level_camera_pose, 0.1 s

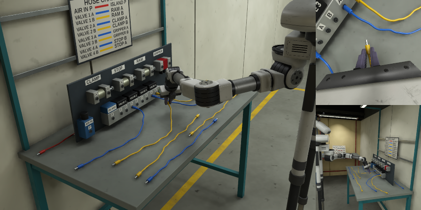R 24 697 1599, -13 87 48, 96 -1 28, 12. Base. Camera 769, -2 41 91, 100 4 0
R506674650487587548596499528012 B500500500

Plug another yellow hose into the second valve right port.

R499674649479587545591500542000
